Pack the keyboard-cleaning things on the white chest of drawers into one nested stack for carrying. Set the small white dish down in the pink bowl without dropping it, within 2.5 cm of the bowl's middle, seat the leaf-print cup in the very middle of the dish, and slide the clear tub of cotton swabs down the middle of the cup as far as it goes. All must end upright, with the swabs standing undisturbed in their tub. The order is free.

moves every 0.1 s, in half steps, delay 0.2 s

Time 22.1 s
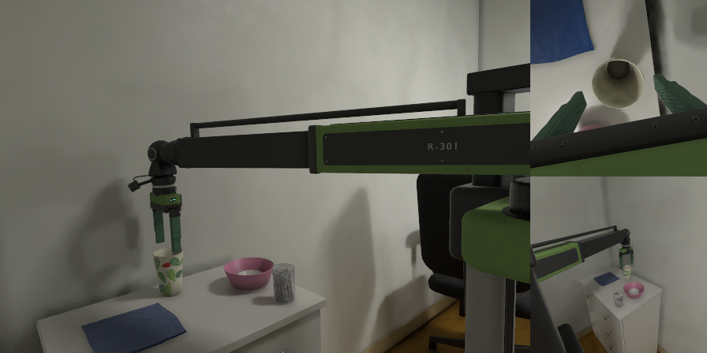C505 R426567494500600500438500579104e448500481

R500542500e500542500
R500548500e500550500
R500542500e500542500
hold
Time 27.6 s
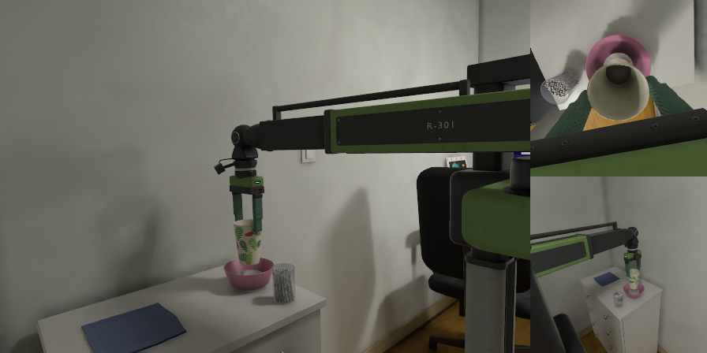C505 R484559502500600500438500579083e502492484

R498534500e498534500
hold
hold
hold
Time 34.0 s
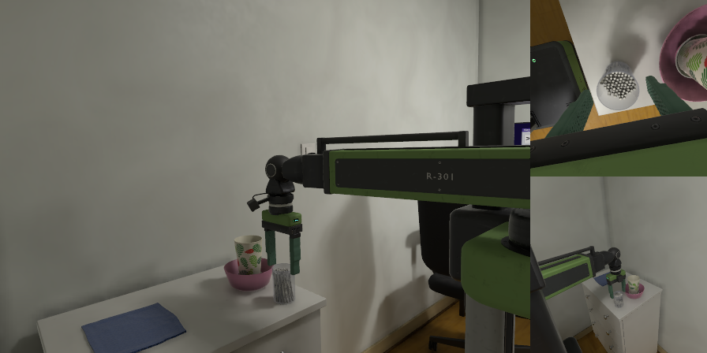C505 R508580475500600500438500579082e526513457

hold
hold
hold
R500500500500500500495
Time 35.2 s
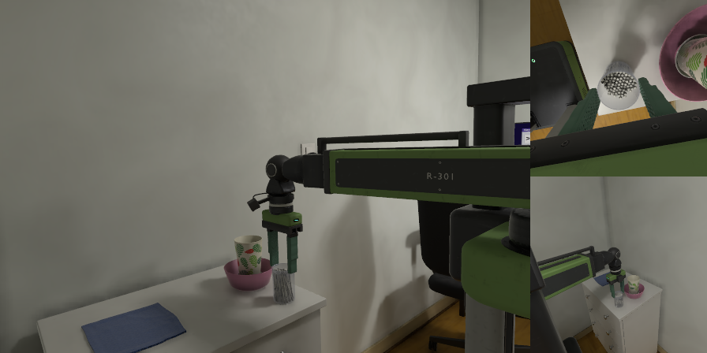C505 R508580475500600500438500579060e526513457

R500442498e498448500
R500430500e498442502
R500428500e498442502
R500428500e498442502
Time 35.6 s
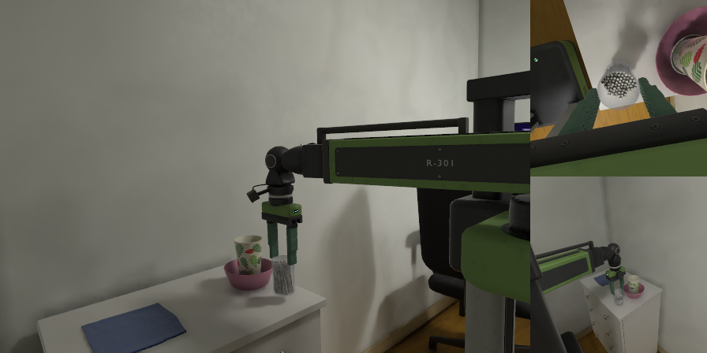C505 R508573474500600500438500579060e526507457

R500430500e498442502
R500428500e498442502
R500428500e498442502
R500430500e498442502
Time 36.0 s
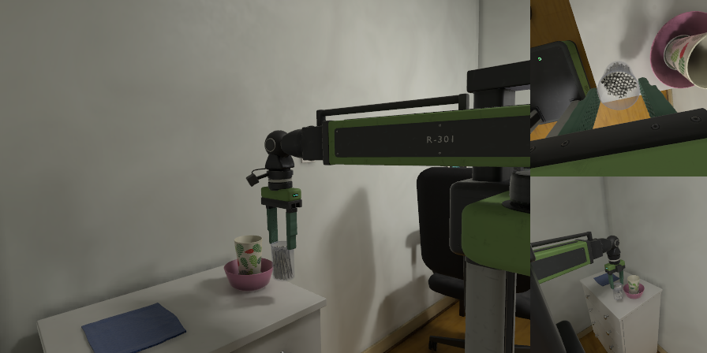C505 R508563475500600500438500579060e526497457

R500428500e498442502
R500428500e498442502
R498428500e498442502
R498432500e498442502
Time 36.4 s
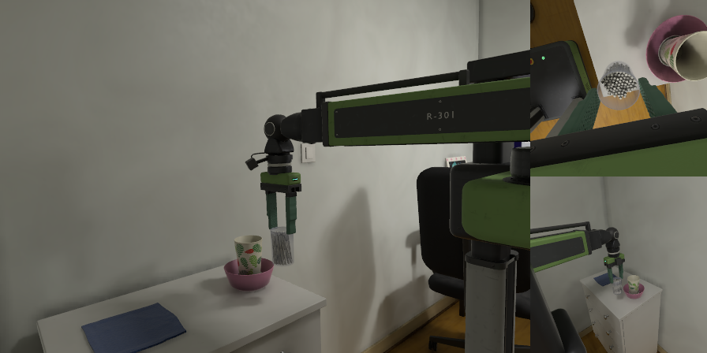C505 R508553475500600500438500579060e526487457

R498440500e498442502
R500454500e498454500
hold
hold
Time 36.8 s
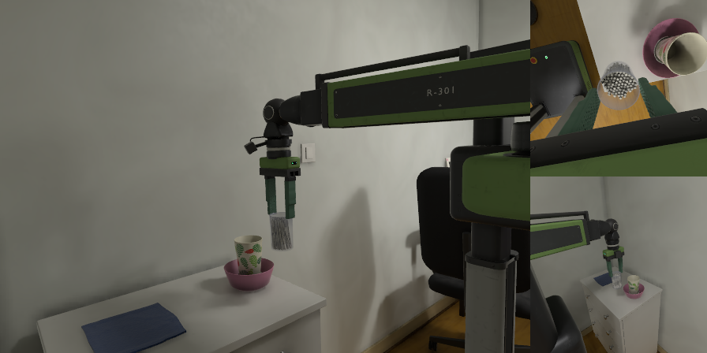C505 R508543475500600500438500579060e526477457

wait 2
R496500503
R490498511
R481498522
R471500532
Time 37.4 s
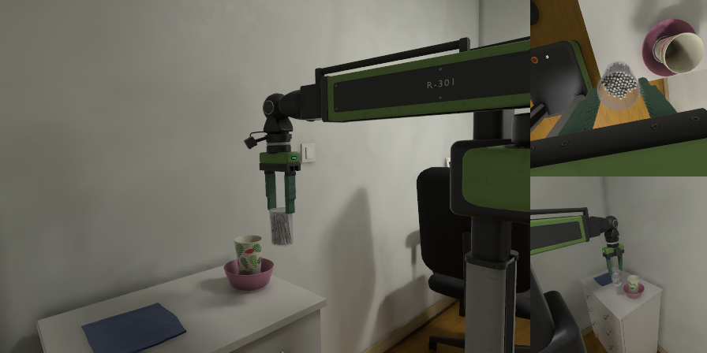C505 R507541475500600500438500579060e526474457

R460500545
R450500556
R439500566
R434500574
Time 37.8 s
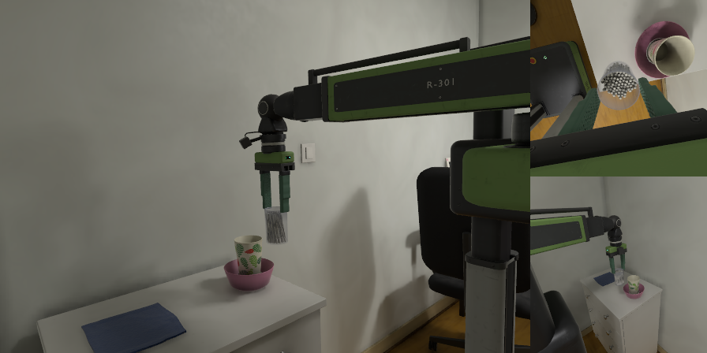C505 R503541479500600500438500579060e522474462

R433500576
R438500570
R448500560
R457500547
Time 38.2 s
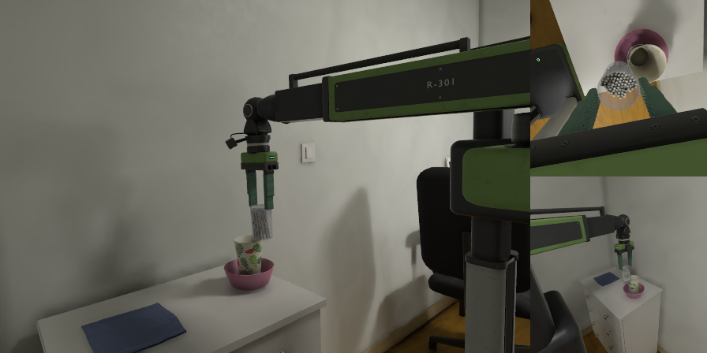C505 R493541491500600500438500579060e511474474

R469500534
R481500524
R490500513
R495500505
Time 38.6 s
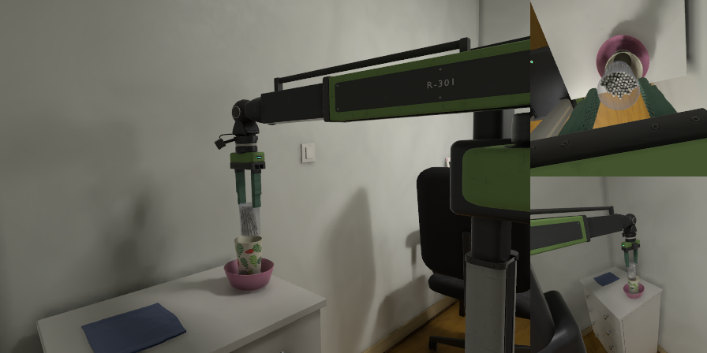C505 R485541500500600500438500579060e503474483

hold
hold
hold
R500504500
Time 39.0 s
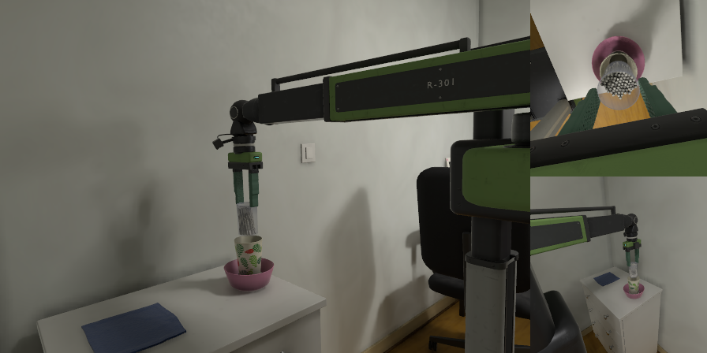C505 R484541502500600500438500579060e502474484

R500516500e498516502
R500532500e498534502
R500552500e498546502
R500566500e498554502
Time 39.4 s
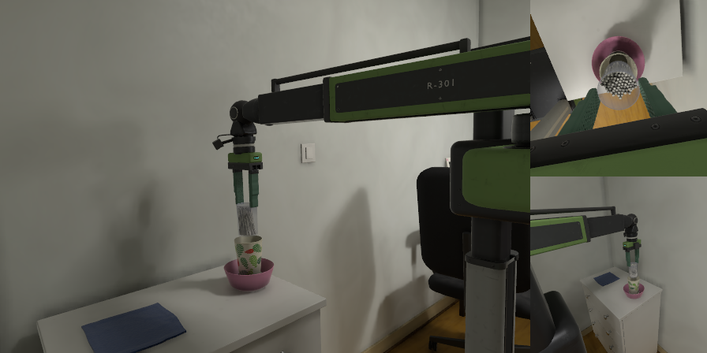C505 R484541502500600500438500579060e502474484

R500570500e498558502
R500572500e498558502
R500570500e498558502
R500568500e498558500
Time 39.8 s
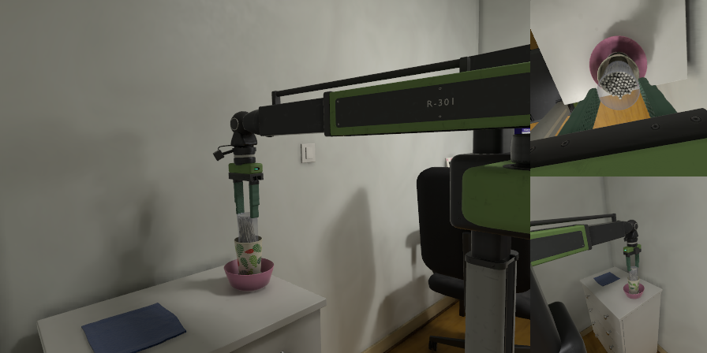C505 R484550502500600500438500579060e502483484

R500560500e498558500
R500546500e498546500
hold
hold
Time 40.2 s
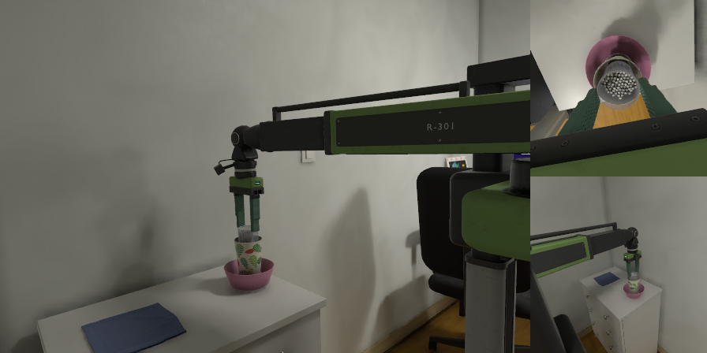C505 R484560502500600500438500579060e502493484

hold
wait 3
R500504498
R500506498
R500510500
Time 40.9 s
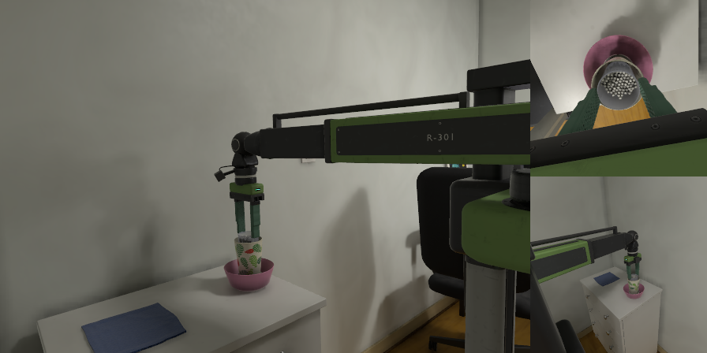C505 R484563502500600500438500579060e502496484

R500510500
R500510500
R500508500
R500506500
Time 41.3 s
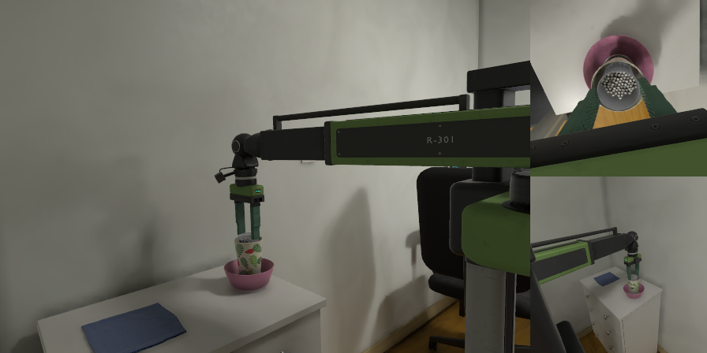C505 R484565502500600500438500579060e502498484

hold
hold
hold
hold
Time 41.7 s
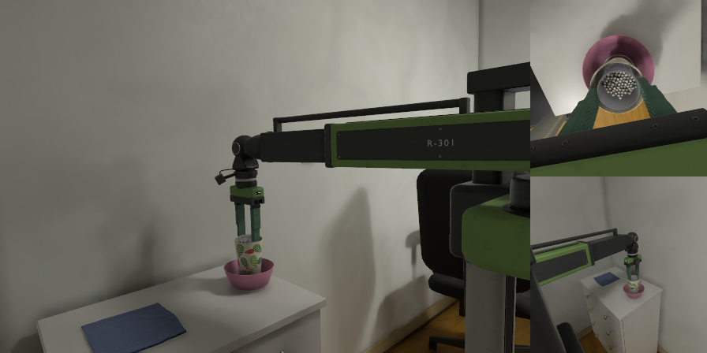C505 R484566502500600500438500579060e502499484

hold
hold
hold
R498500500500500500539
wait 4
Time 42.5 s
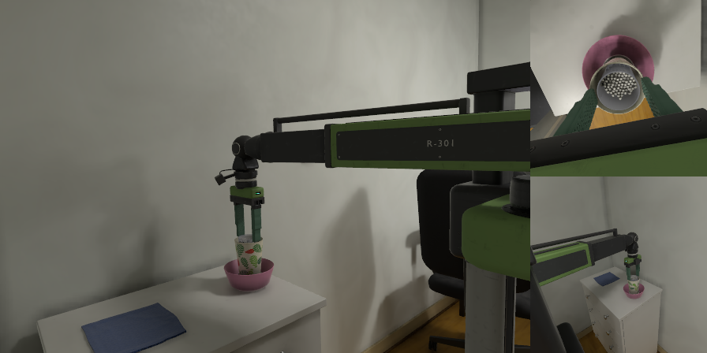C505 R484566502500600500438499579076e502499484

hold
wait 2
R500496500
R500484500e500484500
R500468500e500468500
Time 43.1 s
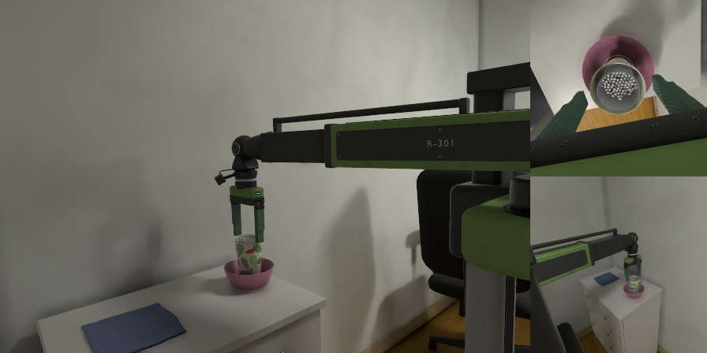C505 R484566502500600500438500579099e502499484

R500448500e500454500
R500434500e500446500
R500428500e500442500
R500428500e500442500
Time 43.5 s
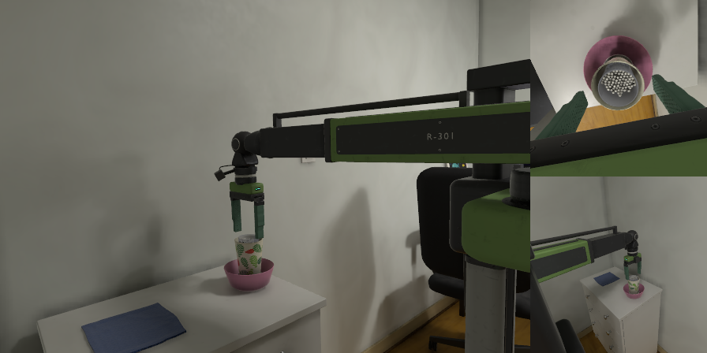C505 R484562502500600500438500579099e502495484

R500428500e500442500
R500430500e500442500
R500430500e500442500
R500438500e500442500
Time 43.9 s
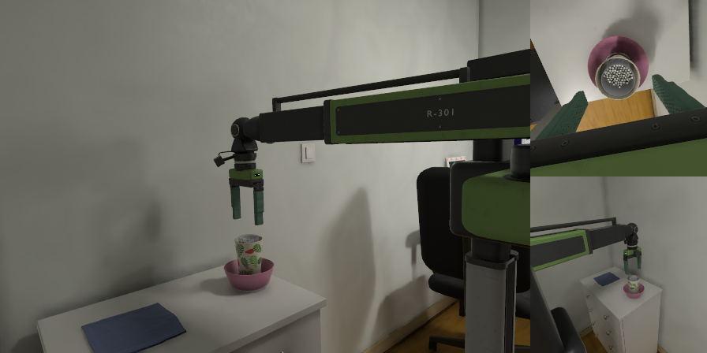C505 R484550502500600500438499579099e502482484

R500452500e500452500
hold
hold
hold
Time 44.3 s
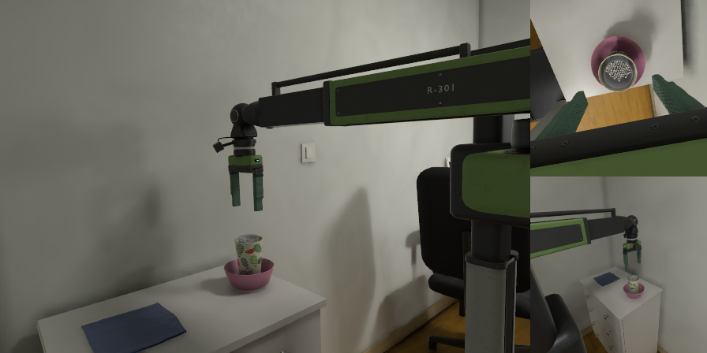C505 R484542502500600500438499579099e502475484

hold
hold
hold
hold
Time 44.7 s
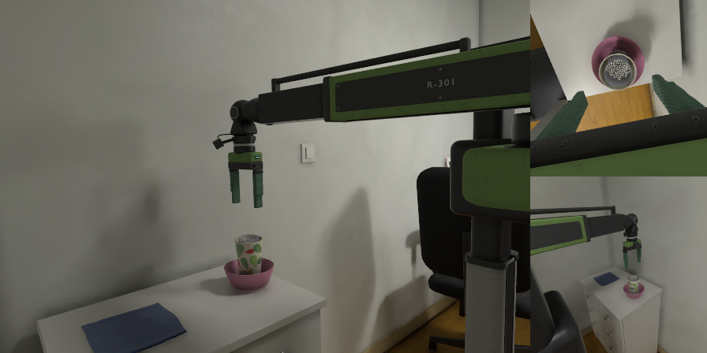C505 R484541502500600500438500579099e502474484

hold
hold
hold
hold
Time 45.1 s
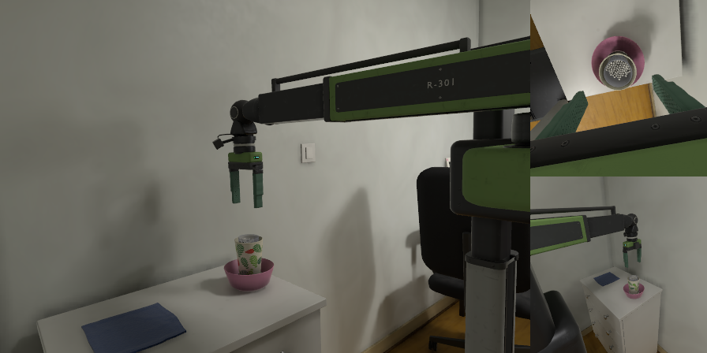C505 R484541502500600500438500579099e502474484

done
